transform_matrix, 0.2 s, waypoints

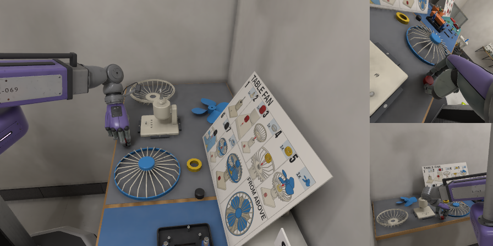R 346 352 17, 0 0 -100, 50 -87 0, 18, tips 15 32 122, 24 66 123, 6 63 123, -8 29 69, -16 30 60. Camera 718 -220 596, -21 77 -61, 96 27 1
matrix: 0.865 0.502 0.002 0.346 0.502 -0.865 -0.002 0.352 0.000 0.003 -1.000 0.017; gripper: 0.018; thumb: 0.015 0.032 0.122; index: 0.024 0.066 0.123; middle: 0.006 0.063 0.123; ring: -0.008 0.029 0.069; little: -0.016 0.030 0.060

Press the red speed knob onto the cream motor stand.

matrix: 0.865 0.501 0.002 0.346 0.501 -0.865 -0.002 0.353 0.000 0.003 -1.000 0.030; gripper: 0.003; thumb: 0.016 0.044 0.118; index: 0.023 0.058 0.121; middle: 0.006 0.057 0.120; ring: -0.008 0.028 0.065; little: -0.016 0.030 0.059
